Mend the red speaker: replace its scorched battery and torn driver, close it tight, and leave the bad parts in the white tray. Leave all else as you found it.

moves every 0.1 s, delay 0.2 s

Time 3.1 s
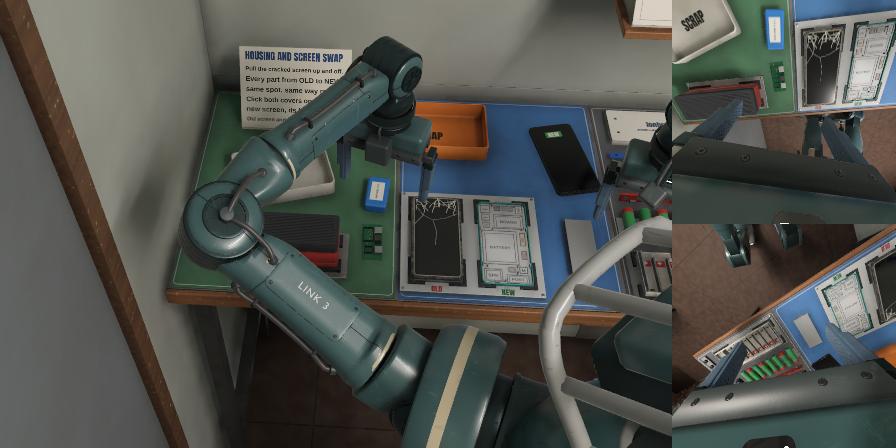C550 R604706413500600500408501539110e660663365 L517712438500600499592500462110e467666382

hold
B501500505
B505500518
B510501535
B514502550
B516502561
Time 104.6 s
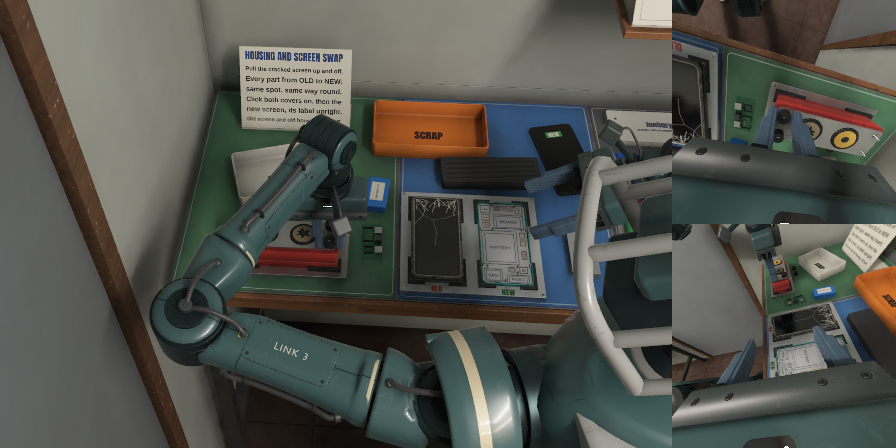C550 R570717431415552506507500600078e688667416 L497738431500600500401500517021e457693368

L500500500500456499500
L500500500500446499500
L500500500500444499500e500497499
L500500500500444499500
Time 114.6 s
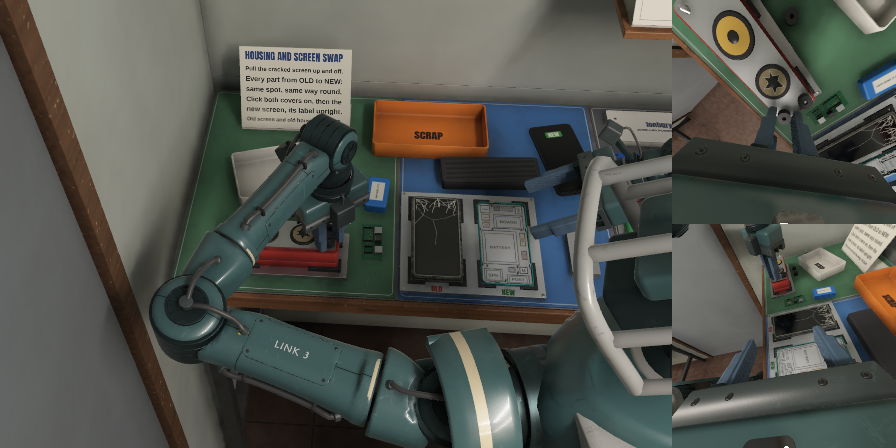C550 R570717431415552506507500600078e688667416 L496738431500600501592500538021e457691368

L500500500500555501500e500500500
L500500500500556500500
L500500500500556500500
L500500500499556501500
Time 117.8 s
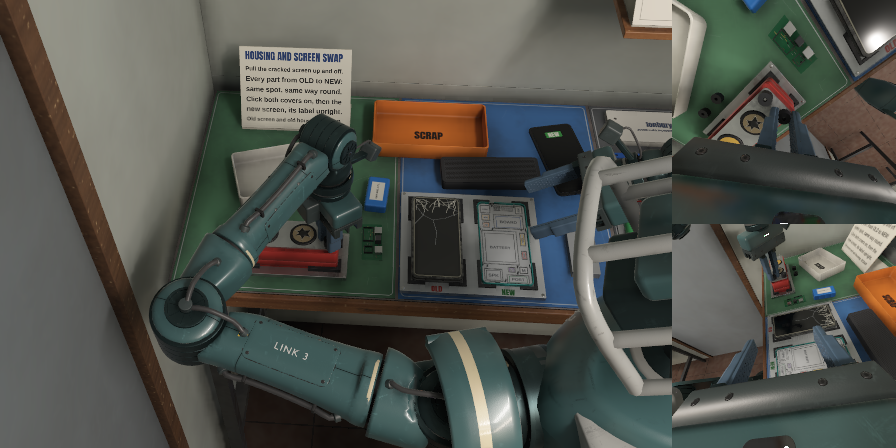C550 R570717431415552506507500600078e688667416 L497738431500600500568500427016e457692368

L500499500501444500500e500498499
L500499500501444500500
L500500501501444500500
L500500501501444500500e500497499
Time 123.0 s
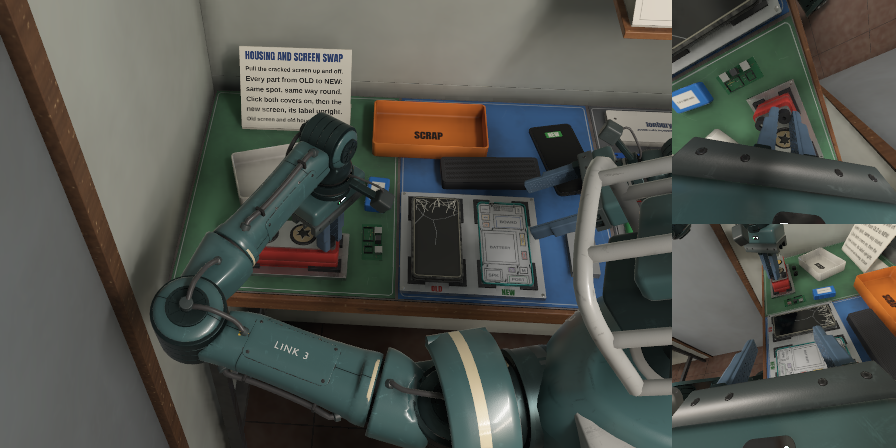C550 R570717431415552506507500600078e688667416 L497738431500600500451500413017e457692368

L500500500500444500500e500496499
L500500500500444499500
L500500500501445500500
L500500501501445500500
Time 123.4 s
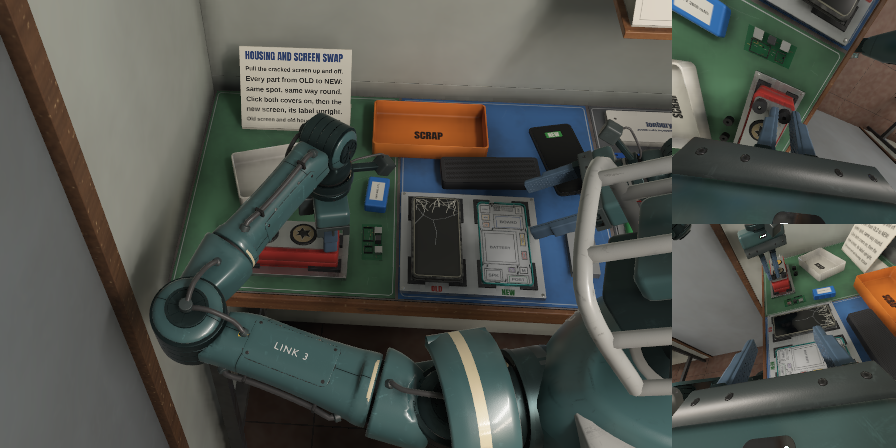C550 R570717431415552506507500600078e688667416 L497738431500600499533499405017e457692368

L500500501501444500500
L500500501501444500500e500496499
L500500501501444500500
L500500501501444500500
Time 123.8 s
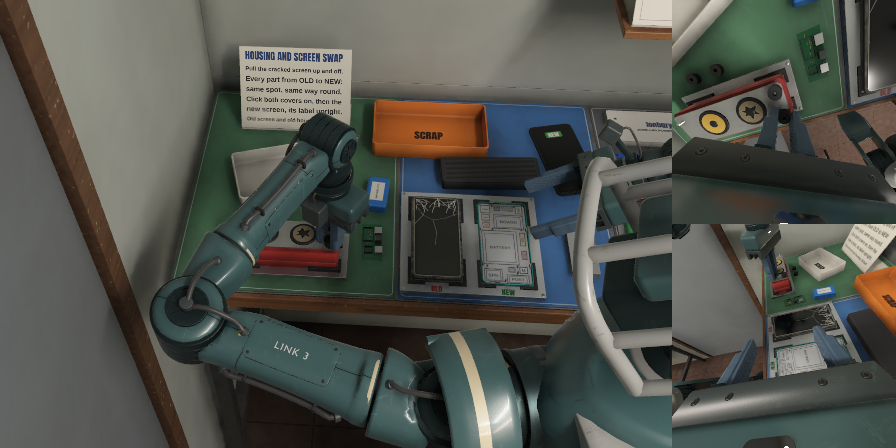C550 R570717431415552506507500600078e688667416 L497738431500600500592500461017e457691368

L500500501501445500500
L500500500501444500500e500496498
L500500500501444500500
L500500501501444500500
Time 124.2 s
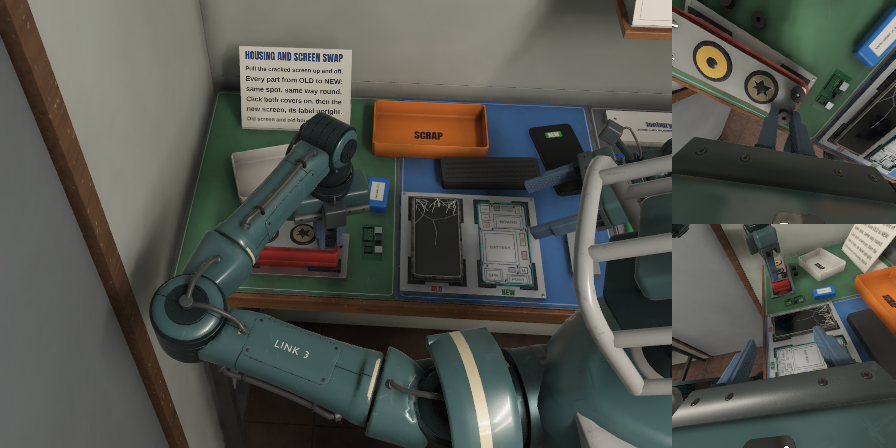C550 R570717431415552506507500600078e688667417 L497738431500600499591500541017e457690368

L499500501501444500500
L499500500501444500500
L499500500501444500500e500497498
L500500500501445500500
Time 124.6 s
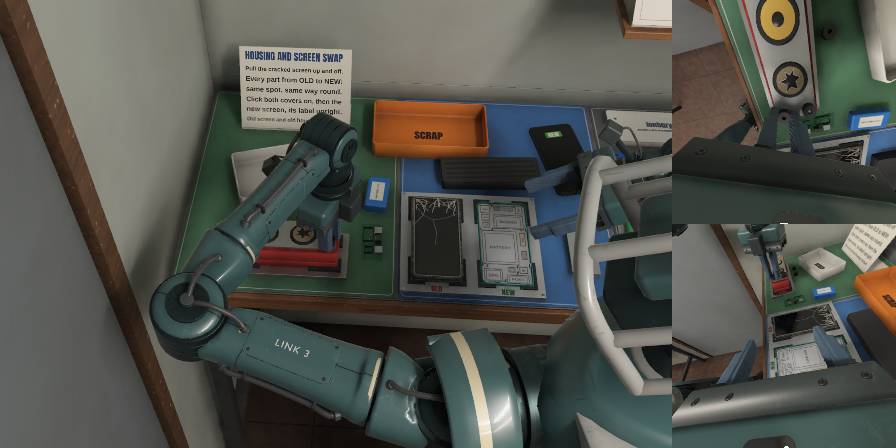C550 R570717431415552506507500600078e688667417 L497738431500600499530501595017e457690368

L500500500501448500500
L500499500500467500500
L500497500
L500498500500498500500
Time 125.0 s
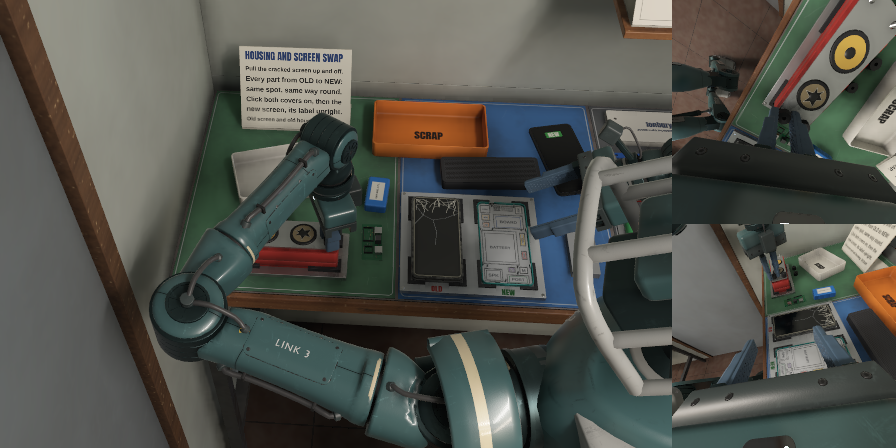C550 R570717431415552506507500600078e688667416 L497738431500600500455500589017e457690368

L500499500
hold
hold
L500499500
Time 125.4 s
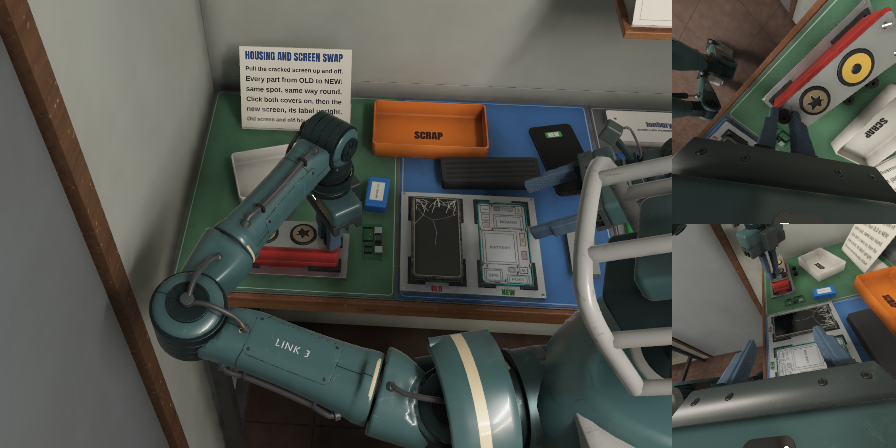C550 R570717431415552506507500600078e688667416 L497737431500600500451500587017e457689368

L500498500
L500495500
L500493501500501500500
L501491505500504500500
L502490509500509500500
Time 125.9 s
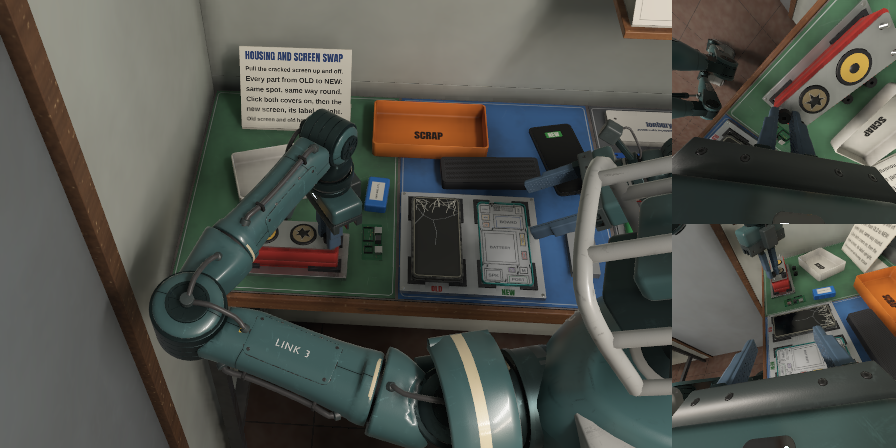C550 R570717431415552506507500600078e688667416 L497735431500600500451500587017e457689368

L502493510500526500500
L502497510500542500500e504496509
L502499511500550501500e504496509
L503499512500552501500e505500512
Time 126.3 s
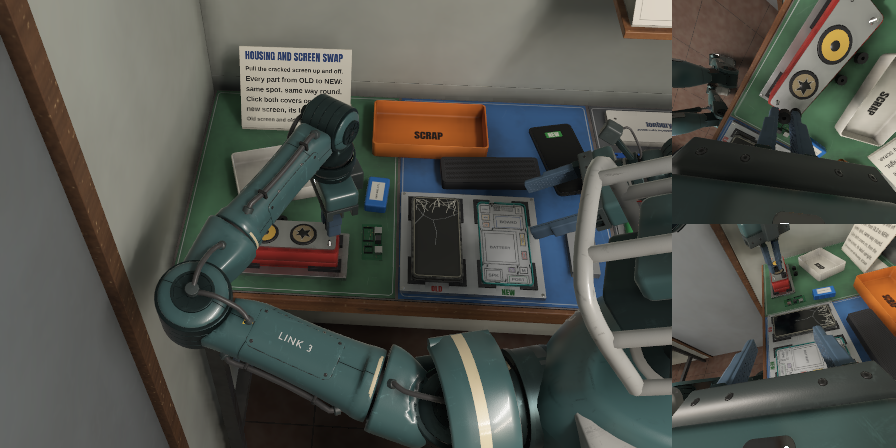C550 R570717431415552506507500600078e688667416 L497732435500600500486500599017e459687372

L503501513500553501500e505501512
L503502514500553500500e506500513
L503502515500554500500e506501513
L504502515500553500500e506500512
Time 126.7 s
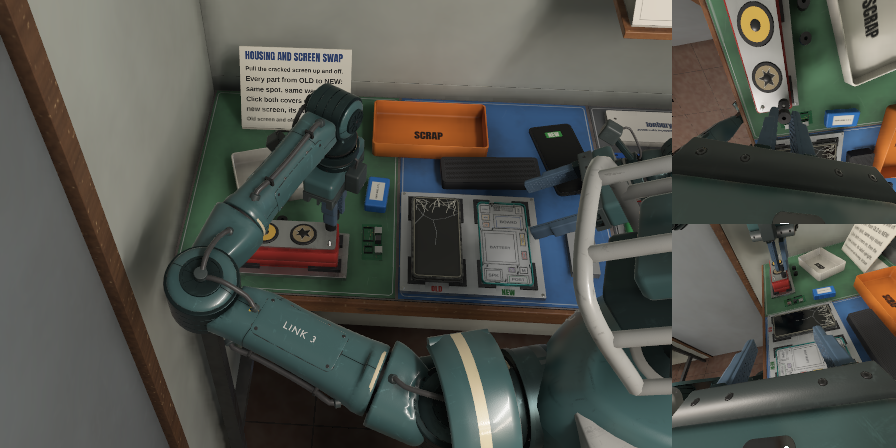C550 R570717431415552506507500600078e688667416 L499732441500600500560500580017e461687377

L503502514500552501500
L503505512500552501500
L503518513500549500500
L503531515500544500500
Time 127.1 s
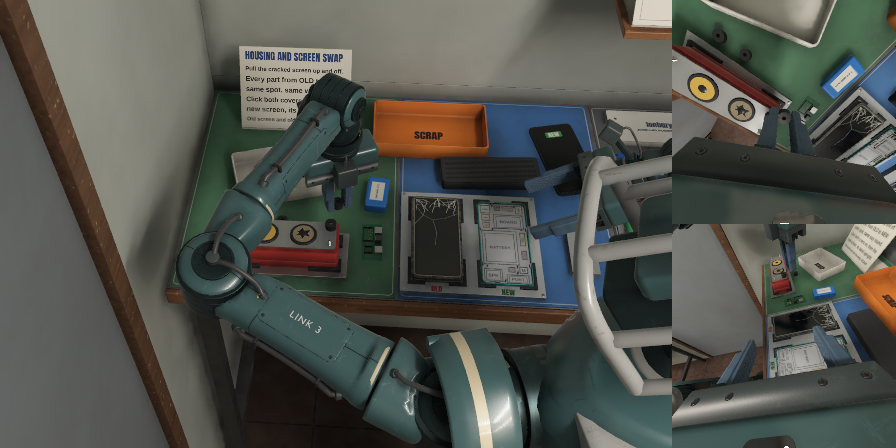C550 R570717431415552506507500600078e688667416 L500734447500600500599500514017e464688382

L502533511500528501500
L501528505500514500500
L501518501
L500511500
